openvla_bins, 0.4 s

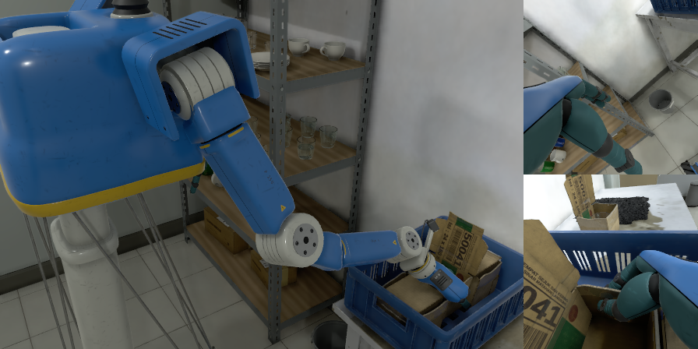R 477 283 1112, 54 40 74, 49 56 -66, 0, tips 15 38 124, 21 50 126, 4 53 124. L -143 28 1329, 0 89 46, -84 25 -47, 96, tips 15 12 123, 21 -106 124, 4 -106 125. Base. Camera 771, 0 -89 -46

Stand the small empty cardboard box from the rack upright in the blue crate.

128 128 129 128 128 128 0 128 128 128 128 128 128 128 128 128 128 128 128 128 128 128 255 128 128 128 128 128 128 128 128 128 128 128 128
